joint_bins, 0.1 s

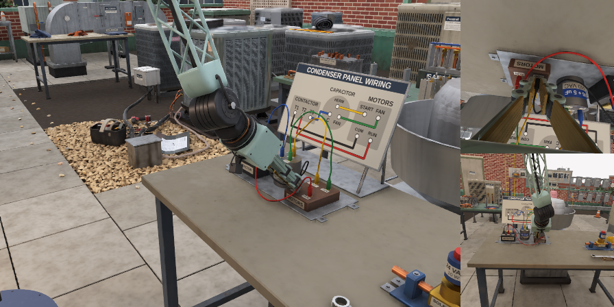R joints 49 64 95 -70 -35 27, 800 -619 66, 72 -1 -70, 1 100 0, 11. Torso joints 256. Base. Camera 106 -1343 535, 52 77 -36, 83 -56 -1

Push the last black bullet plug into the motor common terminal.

128 128 128 128 128 128 0 128 128 128 128
